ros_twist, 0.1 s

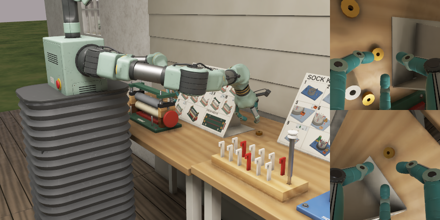R 639 -406 95, 52 15 -84, -82 -21 -54, 43, tips 0 -29 146, 25 15 146, -26 15 146. L 631 133 69, 26 -45 -85, 46 -72 52, 42, tips 0 29 147, 25 -14 146, -25 -14 146. Base. Camera -435 -1464 566, 50 82 -28, 85 -53 -3

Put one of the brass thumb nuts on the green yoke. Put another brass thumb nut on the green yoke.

right_twist: {linear: {x: 0.078, y: 0.000, z: -0.093}, angular: {x: 0.00, y: 0.00, z: 0.00}}
right_gripper: {position: 0.043}
right_thumb: {thumb_x: 0.000, thumb_y: 0.000, thumb_z: 0.000}
right_index: {index_x: 0.000, index_y: 0.000, index_z: 0.000}
right_middle: {middle_x: 0.000, middle_y: 0.000, middle_z: 0.000}
left_twist: {linear: {x: 0.000, y: -0.001, z: -0.015}, angular: {x: 0.01, y: -0.05, z: 0.00}}
left_gripper: {position: 0.045}
left_thumb: {thumb_x: 0.000, thumb_y: 0.000, thumb_z: 0.000}
left_index: {index_x: 0.000, index_y: 0.000, index_z: 0.000}
left_middle: {middle_x: 0.000, middle_y: 0.000, middle_z: 0.000}
cmd_vel: {linear: {x: 0.000, y: 0.000}, angular: {z: 0.00}}
